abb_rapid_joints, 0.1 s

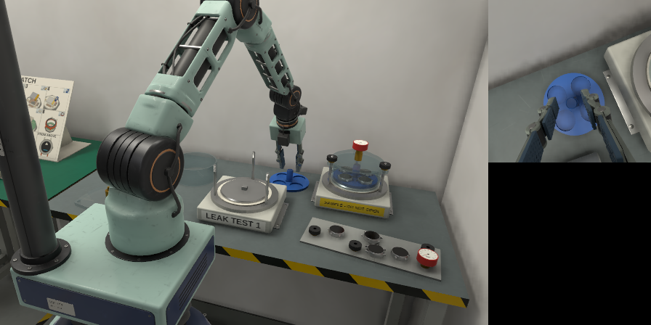R joints 14 43 -2 94 15 20 -21, 656 -157 922, 40 -5 -91, -12 -99 0, 43. Torso joints 394. Base. Camera -475 -323 1437, 87 25 -41, 29 -96 3
MoveAbsJ [13.9,42.6,-2.4,94.4,15.0,20.1,-21.5], vmax, fine, tool0;
g_MoveTo 43.3;
Set_torso [393.6];
Set_base [0.0,0.0,0.0];

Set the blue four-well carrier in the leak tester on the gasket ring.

MoveAbsJ [14.5,44.3,-1.6,94.6,15.2,18.0,-22.1], vmax, fine, tool0;
Set_base [-0.1,-0.1,0.0];
